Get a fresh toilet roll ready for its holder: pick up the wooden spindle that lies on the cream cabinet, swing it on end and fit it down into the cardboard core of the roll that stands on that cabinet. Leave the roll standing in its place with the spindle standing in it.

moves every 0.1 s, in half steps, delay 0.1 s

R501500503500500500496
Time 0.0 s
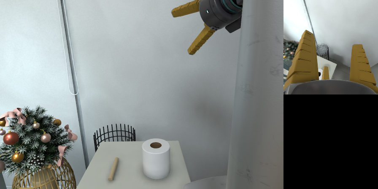C515 R534487388463532587586475545100e582458274

R496504503496498498500
R489510503490496493488
R477524506481490485500
R461540506469484477480
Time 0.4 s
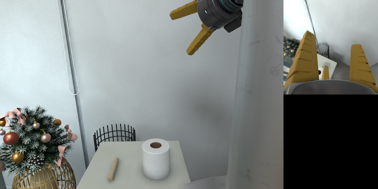C515 R532489388462538585584474548094e582457276

R444552507461478471500
R431562507458474464483
R424568507459470463500
R419572507462468464478
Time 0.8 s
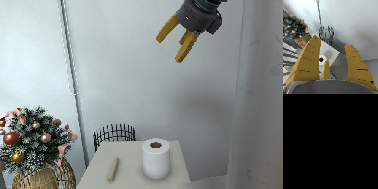C515 R520501389463568563567473569070e578452291

R418576506469468468500
R418578506476468472484
R417578508484470478500
R418580509490470484500
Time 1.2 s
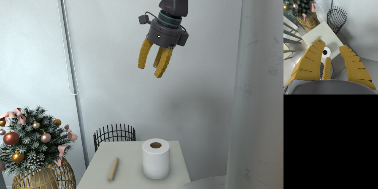C515 R503517391470587539543476587046e564449314

R420582510497472489500
R423582514502474492500
R428584517503476495500
R434588518503478495500
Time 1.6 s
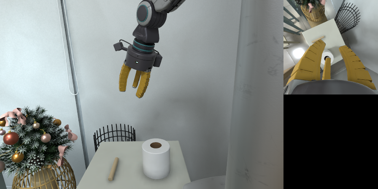C515 R486535394471591530522476594046e548454330

R448582518502484496500
R462568516502488496500
R476548515501492498500
R488532510
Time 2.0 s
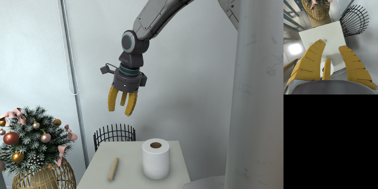C515 R475552398472592527510475596046e535462340

R495516506
hold
hold
R504498502500500500500
hold
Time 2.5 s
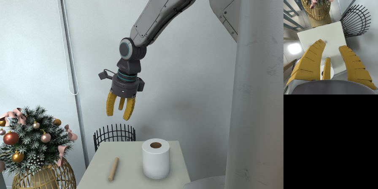C515 R474555398472592527509474596046e533464343

hold
R503504499
R503514499e500516500
R502530501e500532500
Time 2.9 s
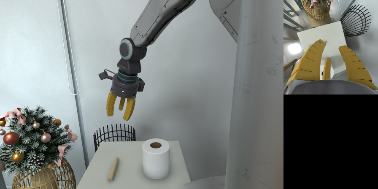C515 R474556398472592527509474596046e533464343

R504542502e499542502
R504550502e496544503
R502548501e496544503
R502542501e499542502
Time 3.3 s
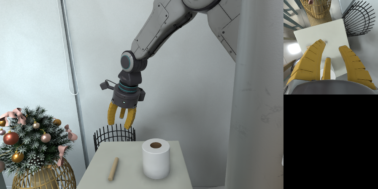C515 R474565399472592527509474596046e532472343

R502538501e500540500
R502538501e500540500
R502540501e500542500
R503542499e500542500
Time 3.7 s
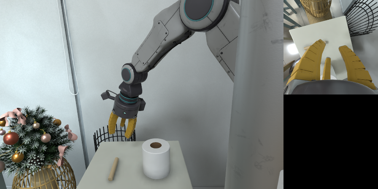C515 R474574399472592527509474596046e532481343

R503542499e500542500
R502540501e500542500
R504534502e503540499
R504522502e505532496
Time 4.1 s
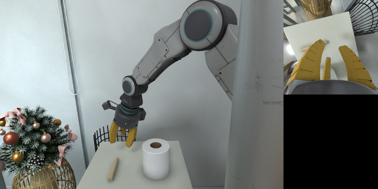C515 R474583398472592527509474596046e532490343

hold
hold
hold
hold
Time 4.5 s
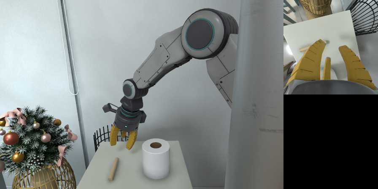C515 R474585399472592527509474596046e533494343

hold
R499504502496500495500
R496508503489500490500
R491516504482500482500
R486524506475500474497
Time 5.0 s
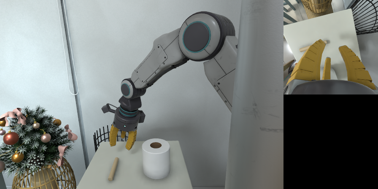C515 R473586399475594524508477597046e531496344

R482536509472500472500
R482544509474500473500
R486550506482498479500
R490552506489498487487
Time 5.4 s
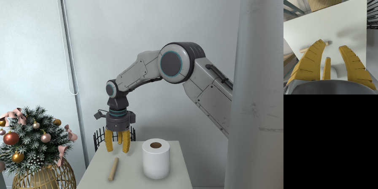C515 R470593400494600505505495600046e520510354

R494544503
R497536501
R500522500
R502514501500500500477
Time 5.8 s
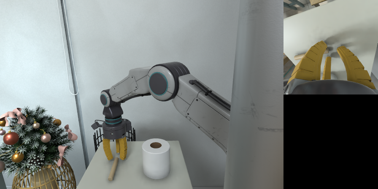C515 R468602401500600500504500600035e514520358

R502508501
R502506501
R504506502
hold
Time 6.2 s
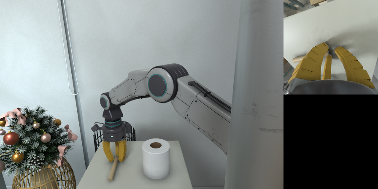C515 R467604401500600500504500600019e514521359

hold
hold
hold
R504504502500500500504
R504498502
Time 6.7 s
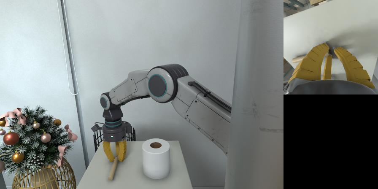C515 R468604401500600500504500600018e514521359

R504490502
R502474501503500504500
R500458500506500505500
R500448500510500512500
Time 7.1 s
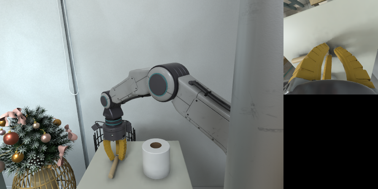C515 R468602401500600501504499600018e515519358

R500446500514500516500
R502454501512500515500
R502468501509500509500
R502484501
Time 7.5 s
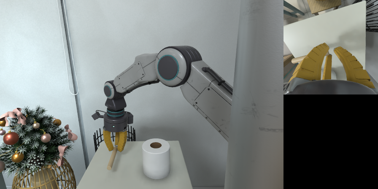C515 R468591401490599509505491599018e520509353

hold
hold
hold
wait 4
R506486501503498504500
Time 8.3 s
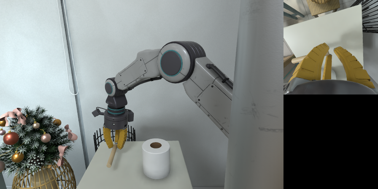C515 R467589401489599511505490599018e521507352

R511470501506492505500
R519446499515484510500
R527428496523478517500
R541412495534470520500
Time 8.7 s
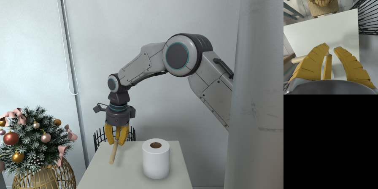C515 R469584401484597515499484599018e525502349

R553408494545466521500
R561412491552466521500
R565420491557466516500
R566430494561470512500
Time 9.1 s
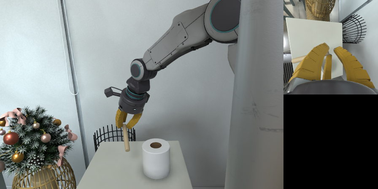C515 R479565400463585538482453586018e544486333

R564440495562474510500
R554456497558480506500
R542472497548486503500
R527486501533492502500
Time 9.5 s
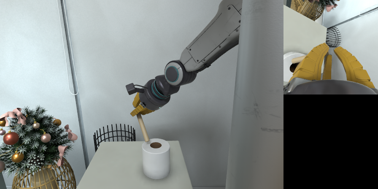C515 R492552397447558562472419552018e560480318

R515492501521494500500
hold
hold
R504500502
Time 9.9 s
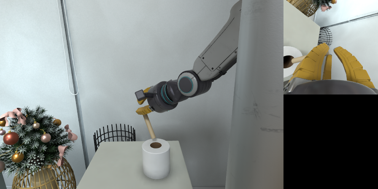C515 R495549397444547568470412536018e562479316

hold
hold
R502500501502500501500
R502504501
R504508497500500500500
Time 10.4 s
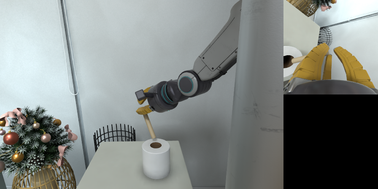C515 R495549397444547569470411536018e562479316

R507516495498500499500
R510528489
R514538487497500501500
R516544483496500498500
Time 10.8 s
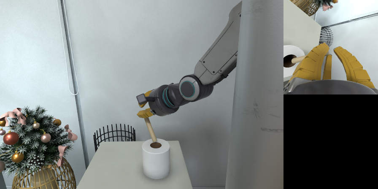C515 R496553396444547568470412536018e562479317

R519542481494500495500
R520536479489500492500
R521530477484500487500
R521526477481500485500
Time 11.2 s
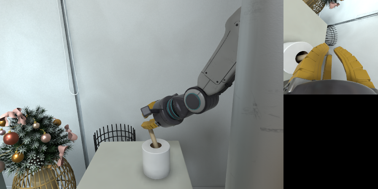C515 R500562392446552566467415540018e560480318

R520528479481500485500
R520530479482500486500
R518532482486500488500
R513532489489500490500
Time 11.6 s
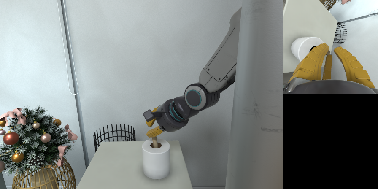C515 R504568387452565558459424551018e562479316

R506532497494500495500
R500526504496500498500
R499518506
R500512504
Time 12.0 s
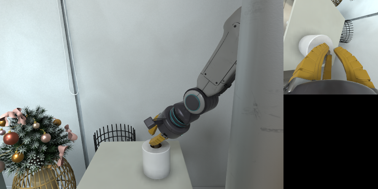C515 R505574385455571555455429555018e559480320

R501506503
hold
R502500501
hold
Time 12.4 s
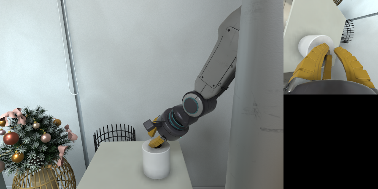C515 R504576386455571555455429555018e558480321

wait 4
R504500502
hold
hold
hold
R502500501500500500510
hold
R503494504
R504486502
R504472500498500499500
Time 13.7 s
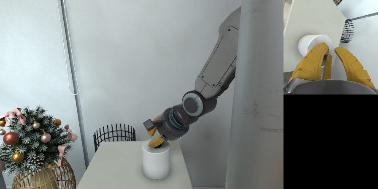C515 R505575386455571555455429555026e558480321

R506462497496500495510
R513452489489500492500
R520444479486500488534
R529444466482500486500
